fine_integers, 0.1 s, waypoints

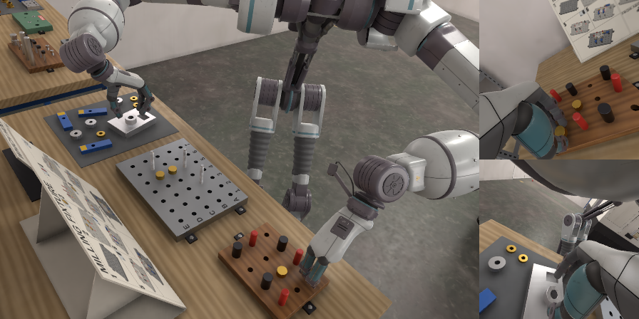R 195 -541 67, -1 1 -100, -58 82 2, 48, tips 21 24 153, 34 92 155, 9 92 154. L 698 2 44, 3 -2 -100, -81 59 -3, 15, tips 21 -38 152, 34 -73 155, 9 -73 154. Camera 1188 -231 755, -76 4 -64, -4 99 12
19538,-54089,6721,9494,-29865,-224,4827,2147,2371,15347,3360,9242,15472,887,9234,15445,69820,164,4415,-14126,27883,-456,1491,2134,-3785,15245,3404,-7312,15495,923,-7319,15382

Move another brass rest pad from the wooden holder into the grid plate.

19526,-54079,6757,9357,-29941,-240,4837,2158,2335,15351,3357,9236,15435,880,9181,15449,69100,-1086,9706,-14015,27907,-459,43,2282,-4679,15009,3256,-6583,15270,900,-6897,15199
